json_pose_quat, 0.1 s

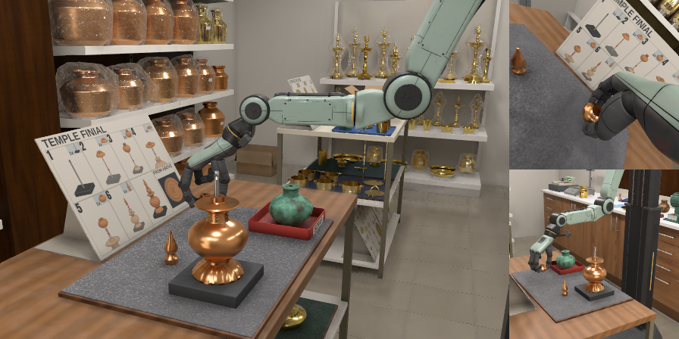R 682 102 86, 0 0 -100, 98 18 0, 44, tips 20 24 148, 31 87 150, 8 88 150, -13 49 73. Camera 204 1152 476, 30 -92 -26, -95 -32 1
{"arm": {"position": [0.682, 0.102, 0.086], "rotation": [0.002, 0.642, 0.767, 0.001], "gripper": 0.044, "thumb": [0.020, 0.024, 0.148], "index": [0.031, 0.087, 0.150], "middle": [0.008, 0.088, 0.150], "ring": [-0.013, 0.049, 0.073]}}

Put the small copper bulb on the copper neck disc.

{"arm": {"position": [0.663, 0.136, 0.119], "rotation": [0.002, 0.618, 0.786, 0.001], "gripper": 0.030, "thumb": [0.020, 0.034, 0.147], "index": [0.031, 0.082, 0.149], "middle": [0.008, 0.083, 0.148], "ring": [-0.013, 0.050, 0.070]}}
